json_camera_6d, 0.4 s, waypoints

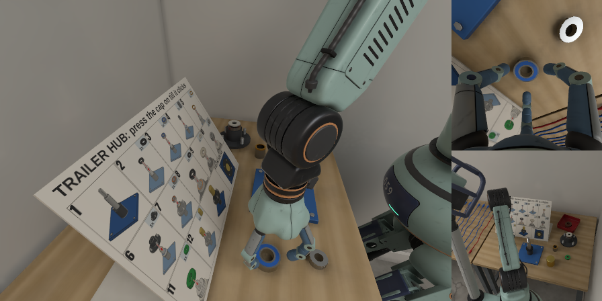R 82 180 400, -1 82 57, 19 56 -81, 65, tips 0 -41 146, 35 20 146, -35 20 146. Base. Camera 418, 1 -83 -56
{"arm": {"position": [0.082, 0.180, 0.400], "rotation": [0.981, -0.098, 0.168, 0.193, 0.558, -0.807], "gripper": 0.065, "thumb": [0.000, -0.041, 0.146], "index": [0.035, 0.020, 0.146], "middle": [-0.035, 0.020, 0.146]}, "base": [0.000, 0.000, 0.000]}

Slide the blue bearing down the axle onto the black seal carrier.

{"arm": {"position": [0.084, 0.203, 0.415], "rotation": [0.981, -0.096, 0.169, 0.193, 0.558, -0.807], "gripper": 0.064, "thumb": [0.000, -0.040, 0.146], "index": [0.035, 0.020, 0.146], "middle": [-0.035, 0.020, 0.146]}, "base": [0.000, 0.000, 0.000]}
